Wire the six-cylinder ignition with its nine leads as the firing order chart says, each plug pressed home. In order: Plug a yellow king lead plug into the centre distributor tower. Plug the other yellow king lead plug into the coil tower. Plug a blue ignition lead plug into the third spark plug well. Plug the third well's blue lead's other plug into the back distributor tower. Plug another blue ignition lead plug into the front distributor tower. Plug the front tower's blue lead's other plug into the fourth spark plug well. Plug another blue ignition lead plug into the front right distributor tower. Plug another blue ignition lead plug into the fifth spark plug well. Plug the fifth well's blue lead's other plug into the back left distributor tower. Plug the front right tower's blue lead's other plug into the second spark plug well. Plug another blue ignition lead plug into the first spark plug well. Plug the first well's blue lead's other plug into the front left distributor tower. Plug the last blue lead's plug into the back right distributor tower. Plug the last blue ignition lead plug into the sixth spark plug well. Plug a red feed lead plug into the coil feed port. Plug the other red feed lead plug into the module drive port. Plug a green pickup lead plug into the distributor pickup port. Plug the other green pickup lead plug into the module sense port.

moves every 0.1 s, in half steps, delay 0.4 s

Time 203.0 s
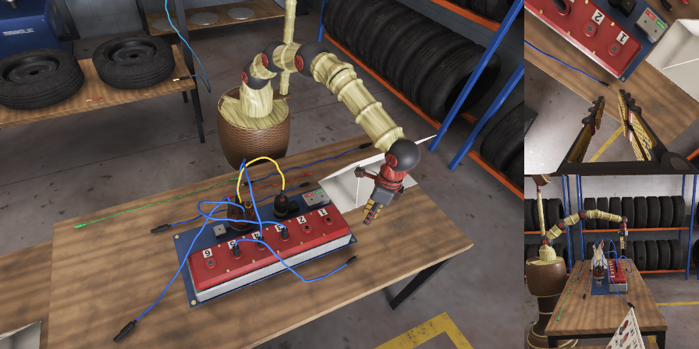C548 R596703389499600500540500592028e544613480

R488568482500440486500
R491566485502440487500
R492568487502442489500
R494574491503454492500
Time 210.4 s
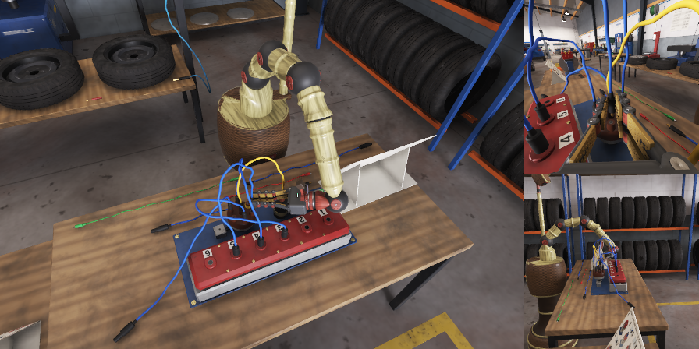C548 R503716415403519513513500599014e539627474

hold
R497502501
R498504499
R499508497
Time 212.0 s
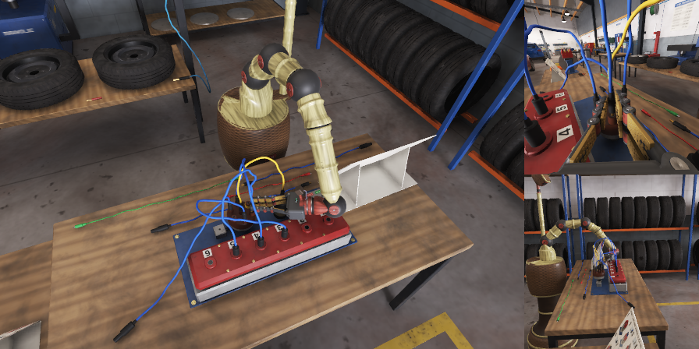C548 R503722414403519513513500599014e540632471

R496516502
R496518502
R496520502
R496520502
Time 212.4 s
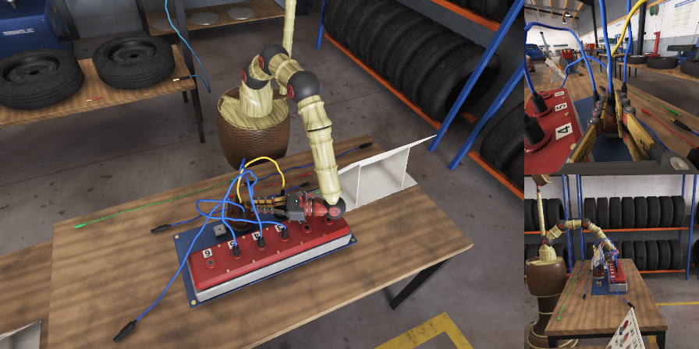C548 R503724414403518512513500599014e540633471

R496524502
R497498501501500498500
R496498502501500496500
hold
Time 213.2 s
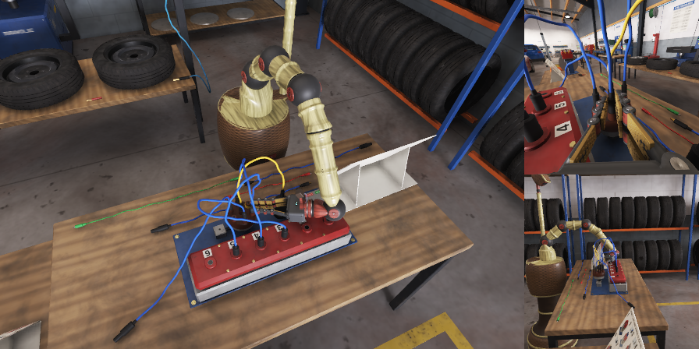C548 R504725413402518513513499599014e540636470

R496494502
hold
R498494503
hold
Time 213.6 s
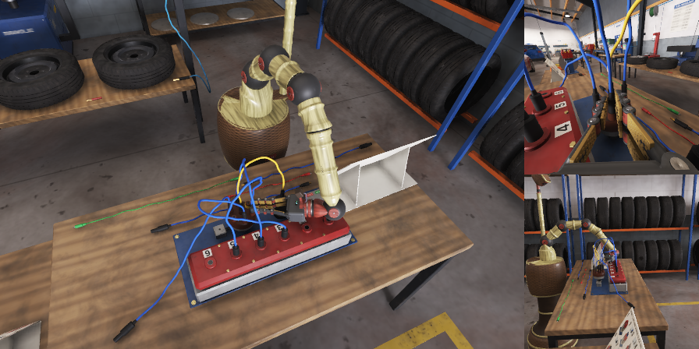C548 R503725414402518513513500599014e540635470

hold
R498502503
R498510503
R498512503
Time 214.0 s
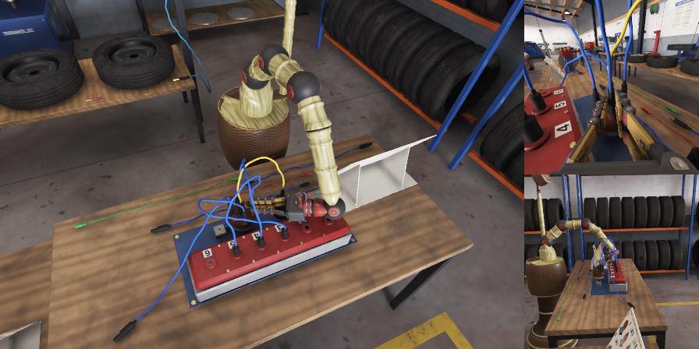C548 R503725414403520513513499599014e540633471

R498510503501500498510
R496506502501500498508
R496500502
hold
hold
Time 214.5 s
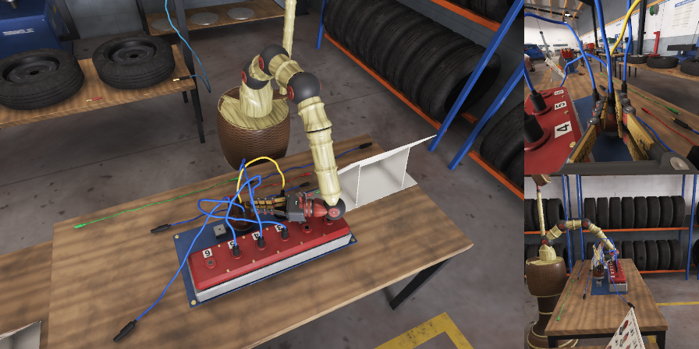C548 R503725414403519512513500599014e540635470

R498496503499500497500
hold
R499496502
hold
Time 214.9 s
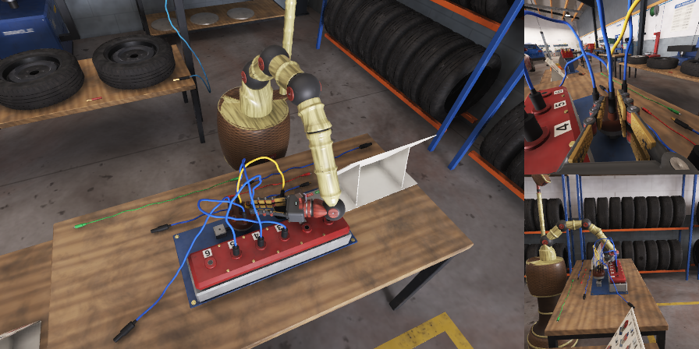C548 R503725413403519512513499599024e540635470

hold
R524492499
R550484497
R580472495499502497500
R593460496500504493500
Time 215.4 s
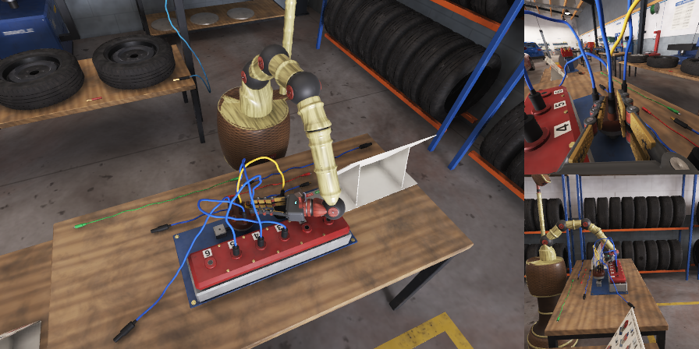C548 R503725414403520512513499599022e540634471

R599448498498506489500
R594438502497506486500
R580426505496510481500
R564414508496514476500
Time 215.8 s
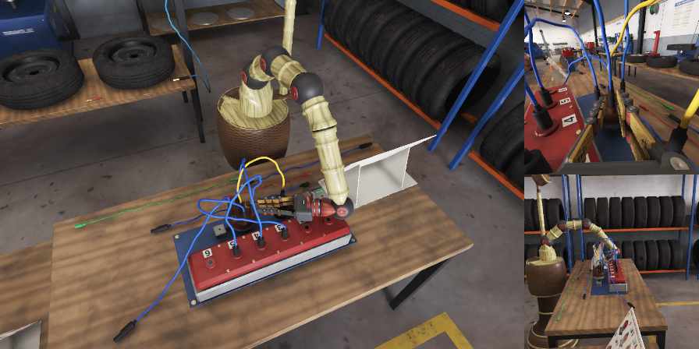C548 R512723413403520513513499599022e544635472

R535406508494518472500
R506406509492522471500
R483406508491526470500
R471410508491528470513
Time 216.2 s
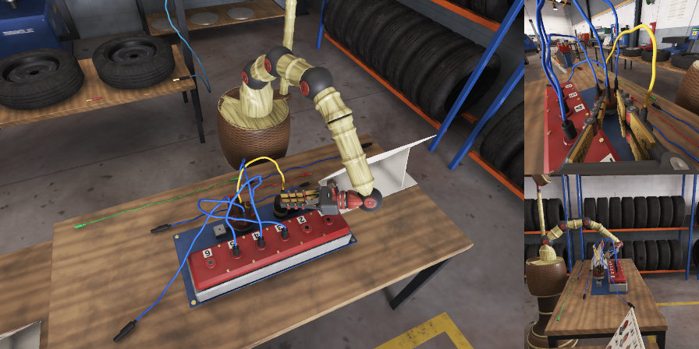C548 R532711412406530517517500598022e551631475

R465414506490528472500
R462416504489528474500
R459418504488526475500
R456418505486526474500
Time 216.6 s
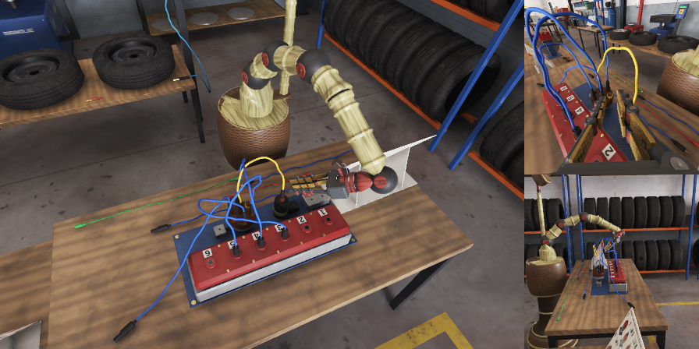C548 R537693414417549527531500595022e545617479

R453420506485528476500
R452418504484528477500
R452420504484528477500
R452422504483526479500
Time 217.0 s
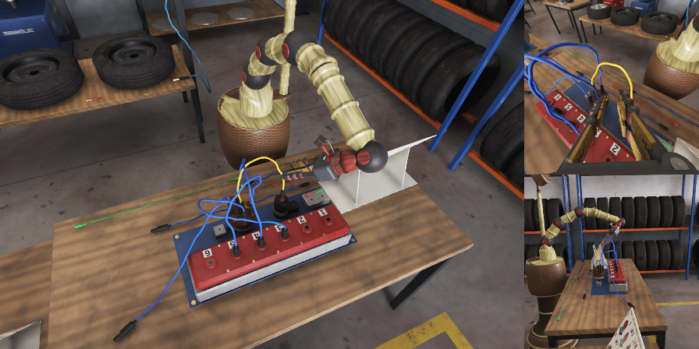C548 R530676415434566537549500587026e533604483

R453430506483524482500
R459438504484520485500
R469454504488516490500
R479466503493512493500
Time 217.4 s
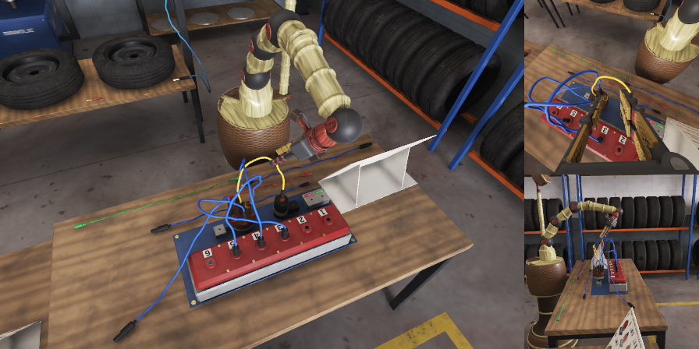C548 R520660415454580539565500576035e520593489

R491482503495506497500
hold
hold
hold
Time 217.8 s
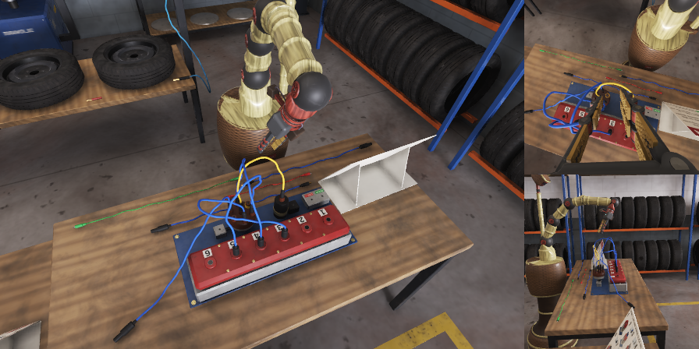C548 R512648415470589535576500565035e512586495

hold
hold
R501496506
hold
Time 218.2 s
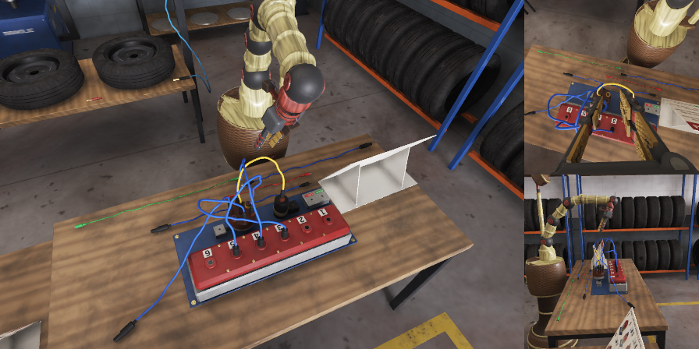C548 R510646415472590534578500563035e510585496

hold
hold
B500499500
B499493500
B498482500
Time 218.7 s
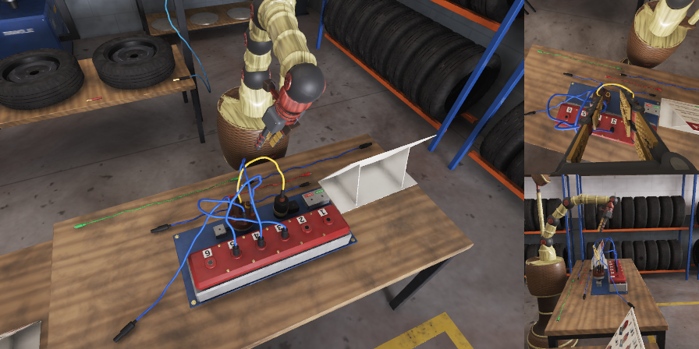C548 R510646416472590534577500563035e510585496

R494498501 B498469500
B497458500
B496449500
B495443500
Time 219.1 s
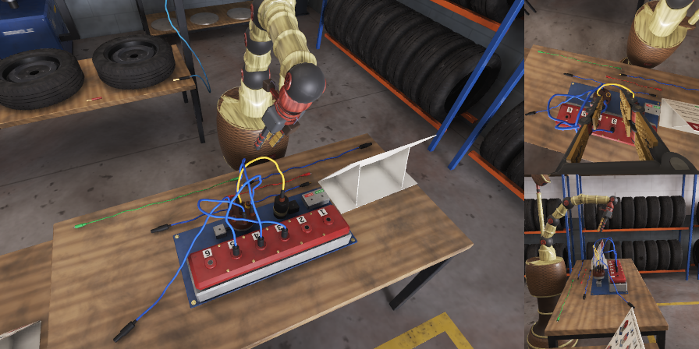C548 R510645415472590534577500563035e509585496

B495441500
B495443500
B495448500
B496457500
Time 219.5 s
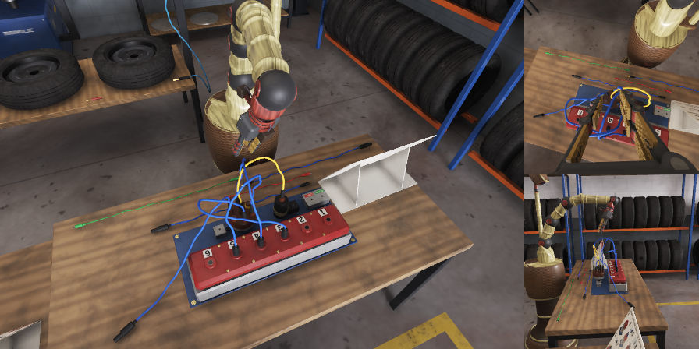C548 R492646407472590534577500563035e494585489

B497467500
B498480499
hold
hold
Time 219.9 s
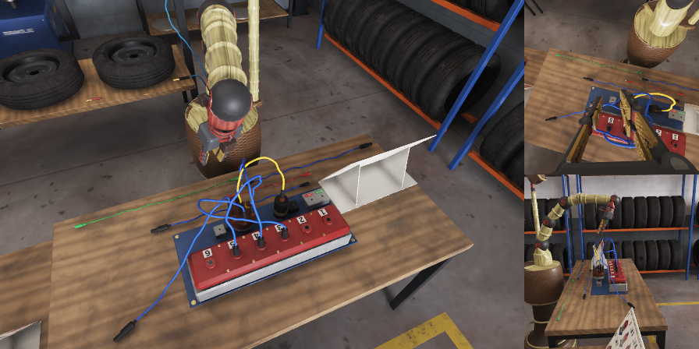C548 R471646398472590534577500563035e473585480

hold
hold
hold
R484514487
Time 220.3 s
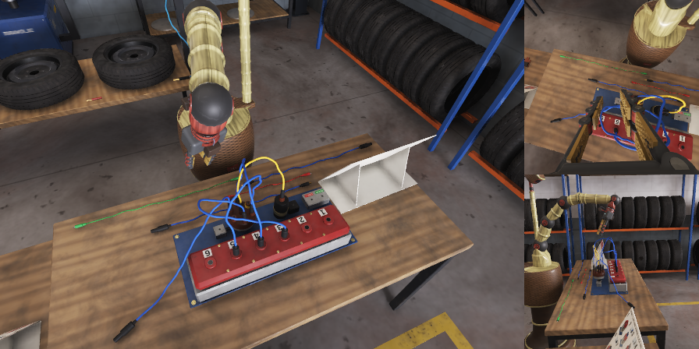C548 R465646396472590534578500563035e465585477

R476530475
R461552458498502499500
R449564446498504499500
R442570439497508498500
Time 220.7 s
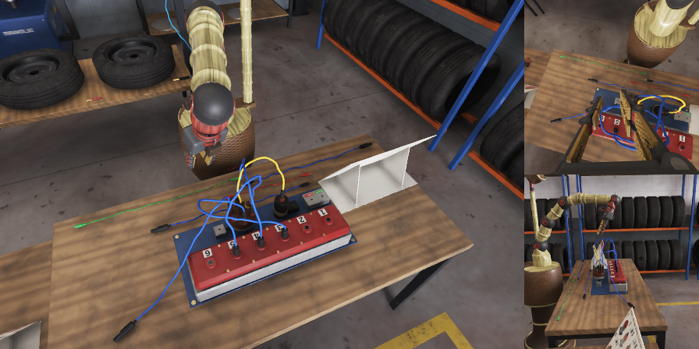C548 R465646396472590534578500563035e465585476

R440568437495510497500
R442566439491514496500
R441564440487520494500
R442562439482532491500
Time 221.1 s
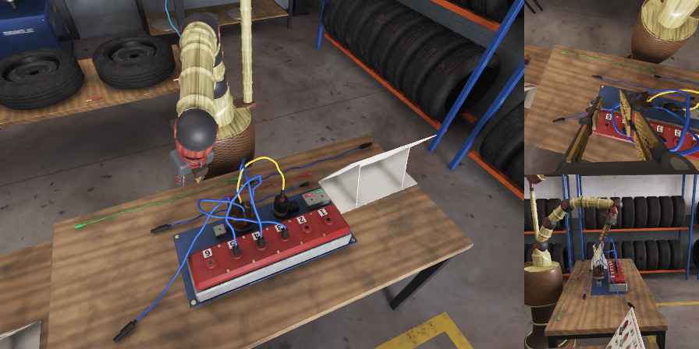C548 R456657386474590535579499562035e462590469

R442560436476542489500
R440560435470548490500
R443562434469548492500
R446564436471546493500
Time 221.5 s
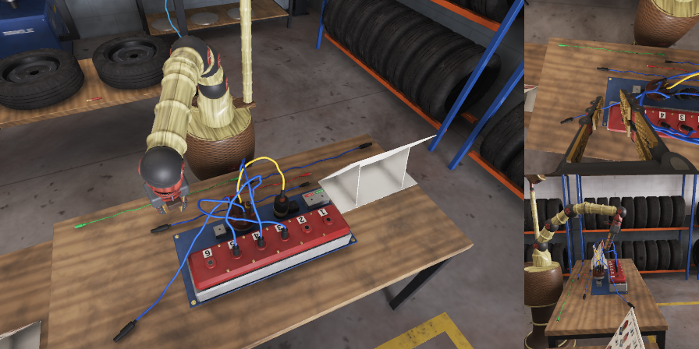C548 R444672372481593532586500551035e456601457

R449568436472542496500
R450570434472538499500
R453574436477536499500
R454576439477534502500
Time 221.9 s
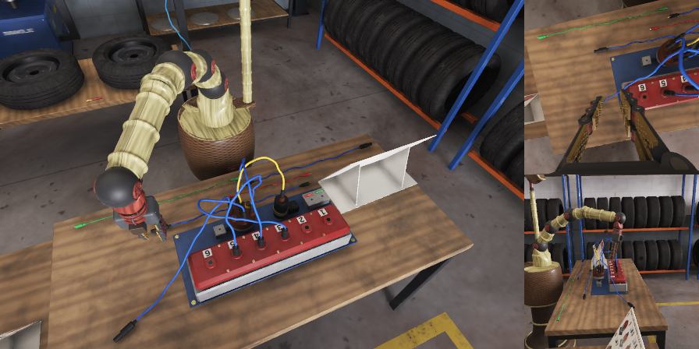C548 R432685358496598518598500520035e446609451

R454578439477534502500
R457576441476534504500
R459578442477536506500
R459580445476538508500
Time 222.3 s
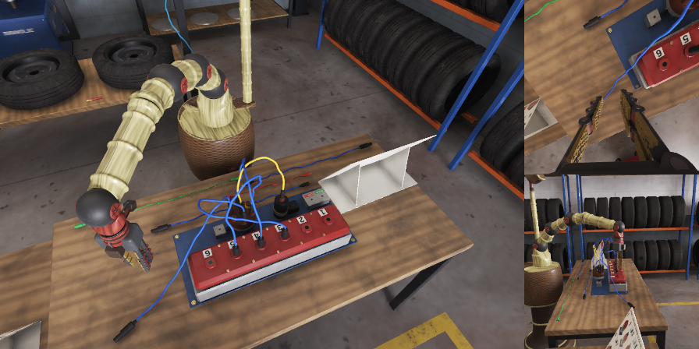C548 R422701345501600503600500493035e438617447

R461584446476540508500
R463586450476542511500
R471592457477542514500
R481588471481532511500
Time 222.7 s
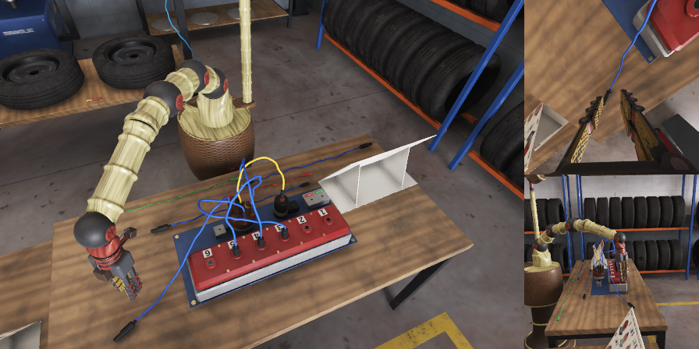C548 R412718332496599489595500469035e434627442

R491578485487520508500
R496558495492510505500
R502542501
R502518504
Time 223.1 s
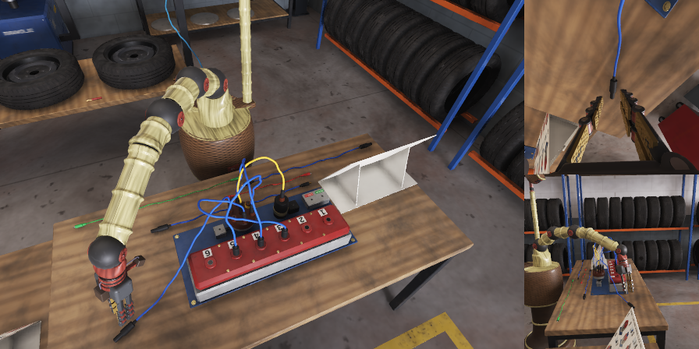C548 R405738322484596478582500443035e434639438

hold
hold
hold
hold
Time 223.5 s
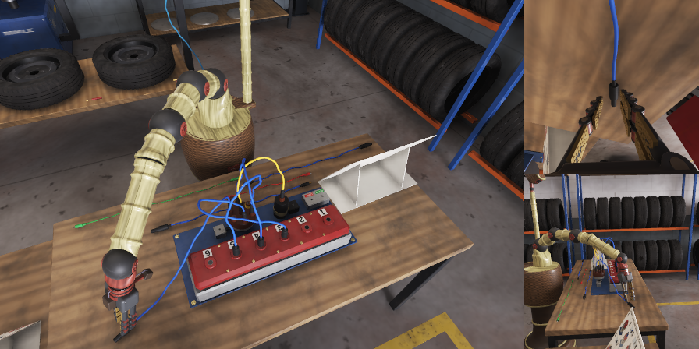C548 R404750320480595475578500438035e435647436

R504500505500502500500
R507502507
R509504508497502501500
R509502508
R508504510
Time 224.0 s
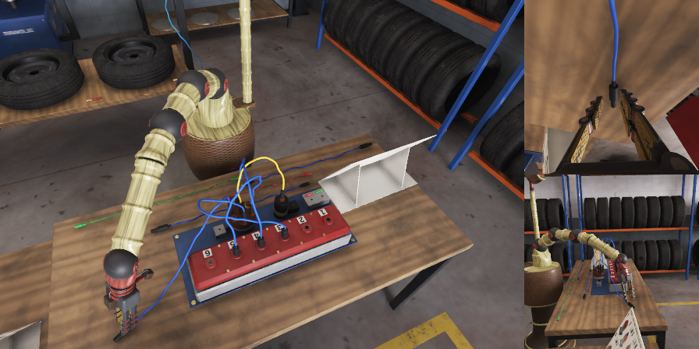C548 R404750320480595475578500438035e435648436

R508504510500502500500
R509504508499502502500
R509502508499502502500
R508504510
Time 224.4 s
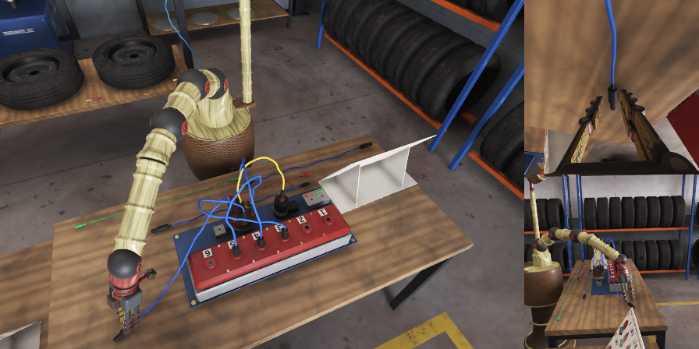C548 R405751321479594474578500437035e436647436

R505504508
R501504503
R497504498
R495506497
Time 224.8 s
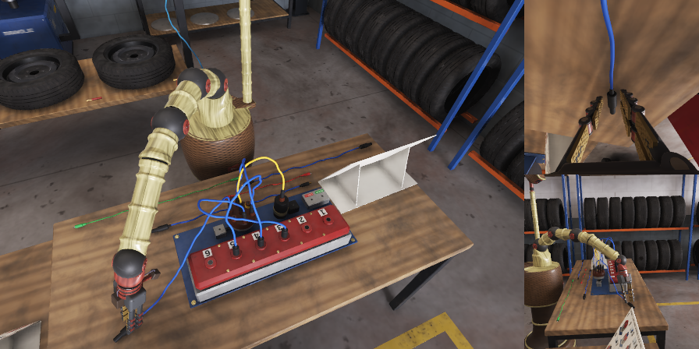C548 R407753322478594474577500436035e437646437

R495506497
R497504498
R497504498
R497504498
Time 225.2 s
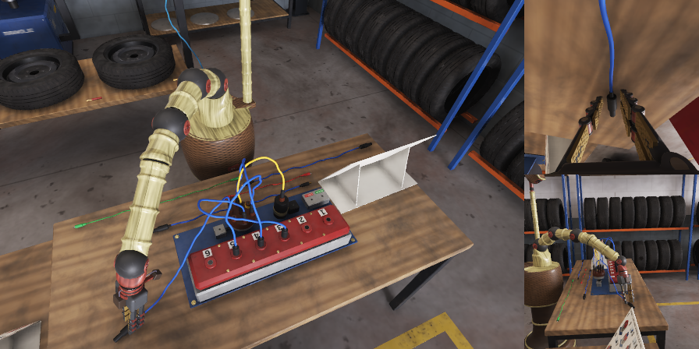C548 R407755322478594474577500436035e437647436

R497506498
R501496503
hold
hold
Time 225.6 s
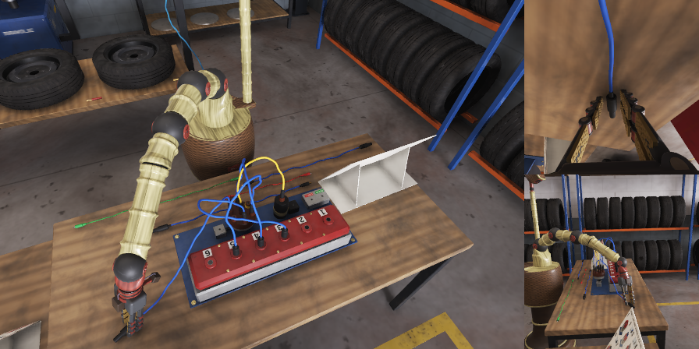C548 R406757321478594474577500436035e436650435

hold
hold
hold
hold
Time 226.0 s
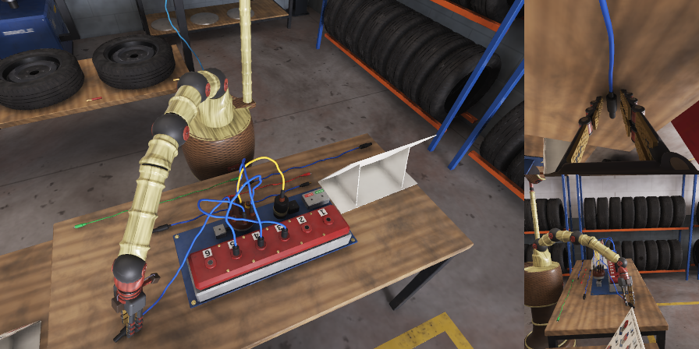C548 R406757320479594474577500436035e436651435

R499494504
R499494504499500502464
hold
hold
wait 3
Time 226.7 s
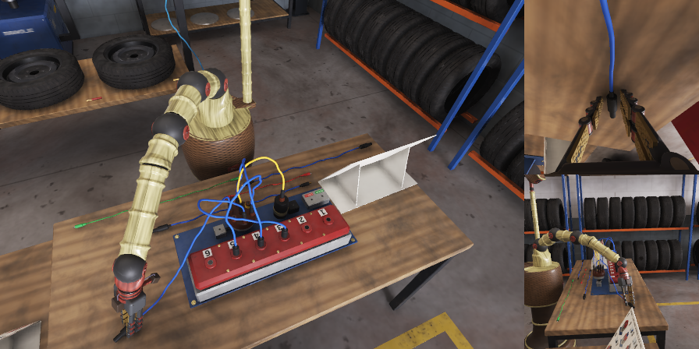C548 R406757321478594474577500436035e436651435

hold
hold
hold
hold
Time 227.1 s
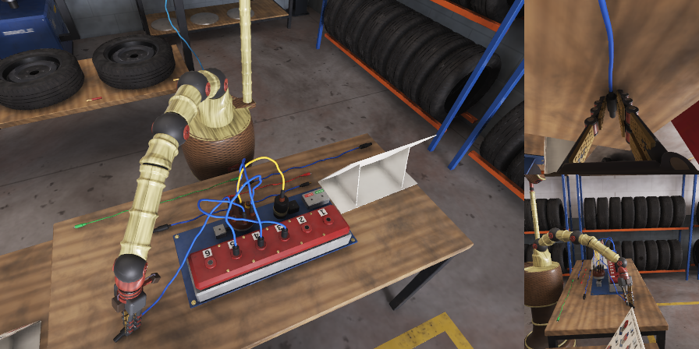C548 R406757321478594474577500436021e436651435

hold
hold
R507472512501498498500
R513446520501494498500
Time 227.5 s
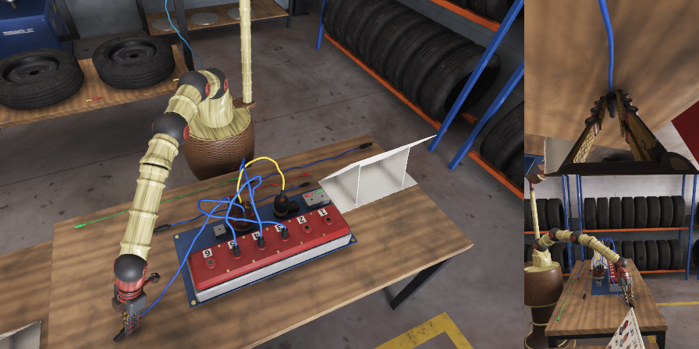C548 R406757321478594474577500436020e436651435

R521414530502486497500
R525400542508478495500
R529394547510472495500
R531396548512468493500
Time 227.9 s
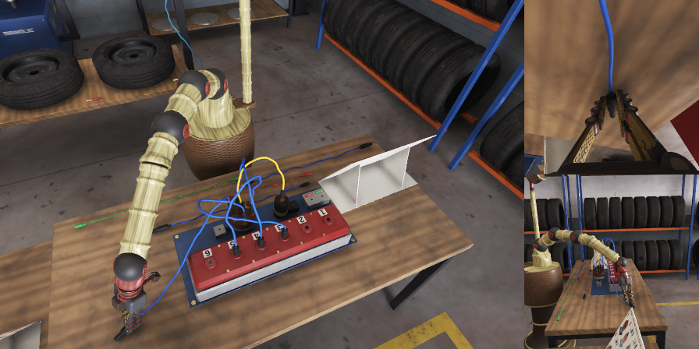C548 R407755321479594474577500437020e436649436

R532398550512466493500
R531398551513466494500
R533398552515466495500
R534398553515464495500
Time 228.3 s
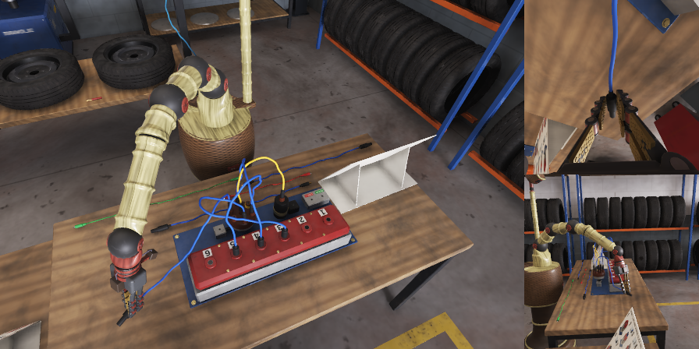C548 R412736330485596474587500450020e437630443

R534398553515462495500
R533400555514462497500
R534400553516464498500
R536398552514464500500
